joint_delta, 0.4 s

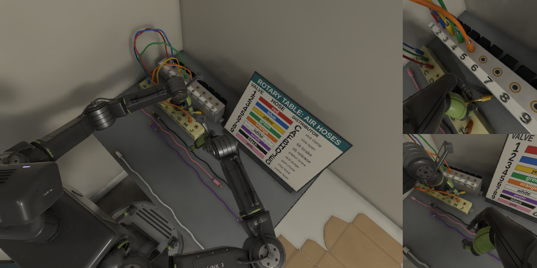R joints 83 49 -79 107 90 -68 74, 457 -95 172, -40 53 -75, 88 1 -47, 13, tips 15 27 125, 16 67 126, 6 44 74, -10 40 66, -21 39 59. L joints 66 5 -56 53 41 -91 106, 626 50 41, -4 -50 -87, -38 -80 47, 8, tips 15 -30 125, 15 -63 125, 6 -44 75, -10 -40 66, -21 -39 60. Torso joints 456. Base. Camera 178 -307 1034, 35 23 -91, 57 -82 1

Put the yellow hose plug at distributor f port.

R500500500500500500500501t500500500i500500500m500500500r500500500l500500500 L490505499516496499509500t500500500i500499501m500500500l500500500 B500500500
